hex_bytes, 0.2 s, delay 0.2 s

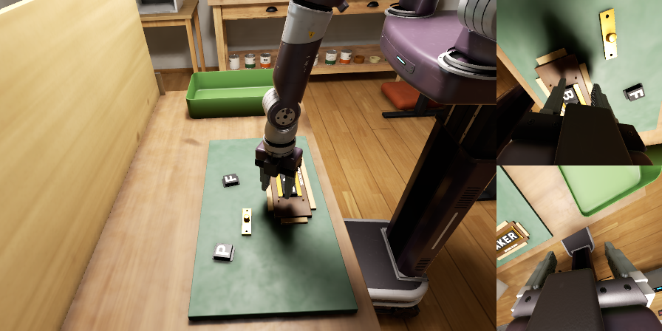R 172 330 919, -1 100 1, 28 0 96, 94. L 52 509 495, -1 100 0, -88 -1 47, 50. Base. Camera 1431, -2 66 75, 100 4 0

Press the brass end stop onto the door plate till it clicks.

8008008008008008000009A37F98228117F0CEEBEE800800800
